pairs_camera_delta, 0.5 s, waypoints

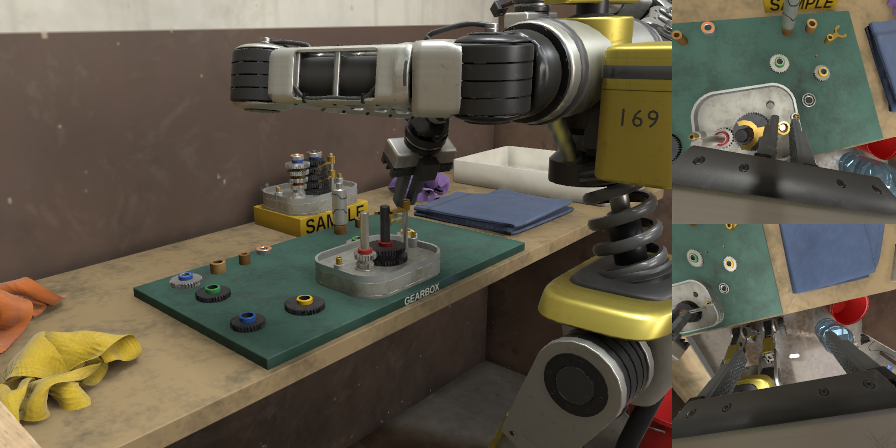R 366 -276 1213, 3 96 28, 72 -22 66, 110. L 123 -47 1129, -16 70 69, 93 -13 34, 16. Base. Camera 1228, -3 -96 -28

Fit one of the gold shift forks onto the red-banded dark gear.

R: position x=+0 y=+0 z=+0 | L: position x=+1 y=+43 z=+13 rotation rx=+0.1 ry=-0.2 rz=-0.2 grip=-16 | base forward=+0 left=+0 turn_left=+0.0
